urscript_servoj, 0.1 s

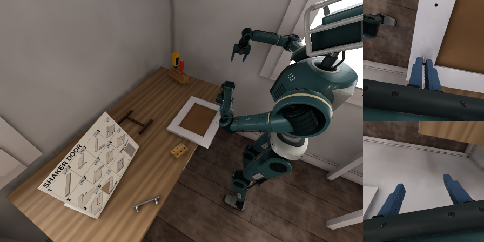R joints 59 72 -55 103 69 -98 91, 445 -444 1053, 9 -21 -97, 91 41 0, 75. L joints 46 -3 -74 77 43 -94 -17, 386 -85 855, 0 1 -100, 100 3 0, 6. Torso joints 492. Base. Camera 211 807 1719, 32 -57 -75, -86 -51 2
servoj([1.0300, 1.2589, -0.9541, 1.7916, 1.2049, -1.7064, 1.5888]) # right
rq_move(82) # right
servoj([0.8072, -0.0501, -1.2908, 1.3404, 0.7500, -1.6442, -0.2910]) # left
rq_move(240) # left
set_torso([0.492])
set_base([0.000, 0.000, 0.0000])

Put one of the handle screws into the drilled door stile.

servoj([0.8058, -0.0550, -1.2928, 1.3305, 0.7475, -1.6379, -0.2932]) # left
rq_move(255) # left
